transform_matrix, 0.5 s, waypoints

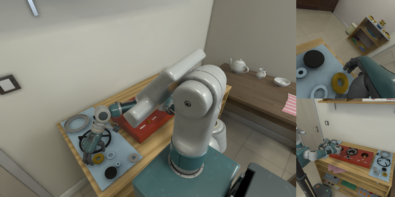R 459 89 895, 0 1 -100, -20 98 1, 65, tips 15 7 124, 24 87 125, 6 86 125, -10 40 66, -21 39 60. Base. Camera -24 183 1558, 57 -55 -61, -71 -70 -4
matrix: -0.979 -0.202 0.001 0.459 -0.202 0.979 0.009 0.089 -0.003 0.008 -1.000 0.895; gripper: 0.065; thumb: 0.015 0.007 0.124; index: 0.024 0.087 0.125; middle: 0.006 0.086 0.125; ring: -0.010 0.040 0.066; little: -0.021 0.039 0.060
base: 0.000 0.000 0.000

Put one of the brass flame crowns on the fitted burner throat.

matrix: -0.979 -0.203 -0.002 0.459 -0.203 0.979 0.008 0.089 0.001 0.009 -1.000 0.877; index: 0.024 0.086 0.125; middle: 0.006 0.087 0.125
